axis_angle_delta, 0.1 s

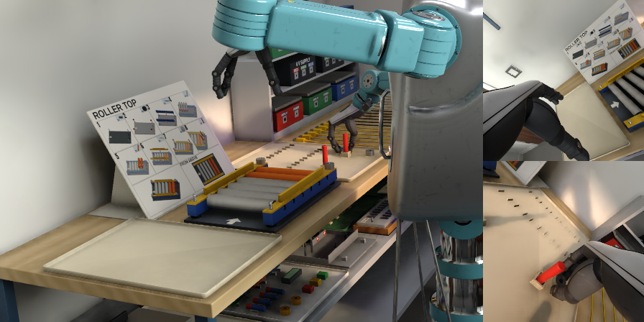R 398 -660 19, 0 0 -100, 99 -17 0, 20, tips 15 27 124, 21 62 125, 4 62 125. L 412 89 336, 0 0 -100, -100 0 0, 96, tips 15 12 123, 21 -106 124, 4 -106 125. Base. Camera -121 1599 623, 34 -90 -26, -94 -33 -8

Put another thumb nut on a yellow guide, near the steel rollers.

right position: 0.0 0.0 0.1; gripper: 0.3; thumb: 0.1 1.0 -0.2; index: 0.0 -0.6 -0.2; middle: 0.0 -0.3 -0.1
left position: 0.0 0.0 0.0
